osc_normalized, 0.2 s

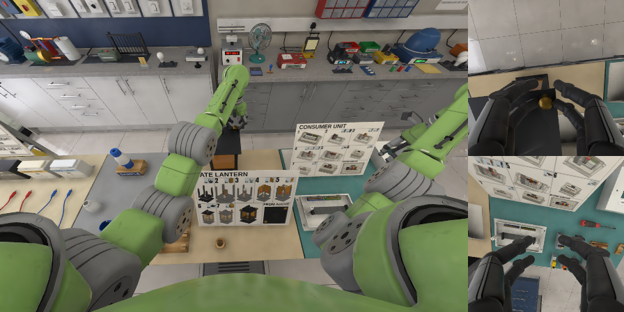R 403 -607 312, 0 0 -100, 19 -98 0, 39, tips 18 -27 147, 18 28 146, -18 28 146, -18 -28 146. L 661 -37 241, 10 -1 -99, -15 -99 0, 23, tips 18 19 147, 18 -20 146, -18 -20 146, -18 20 147. Base. Head -2 56. Camera 105 -6 793, 55 -2 -83, -4 -100 0

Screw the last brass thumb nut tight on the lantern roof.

[0.000, 0.000, 0.000, 0.000, 0.000, 0.000, 0.38, 0.000, 0.000, 0.000, 0.000, 0.000, 0.000, 0.000, 0.000, 0.000, 0.000, 0.000, 0.000, 0.005, -0.002, 0.002, 0.000, -0.012, -0.054, 0.77, 0.000, -0.020, 0.000, 0.000, 0.015, 0.001, 0.000, 0.027, 0.000, 0.000, -0.021, 0.001, 0.000, 0.000, 0.000, 0.000, 0.000]
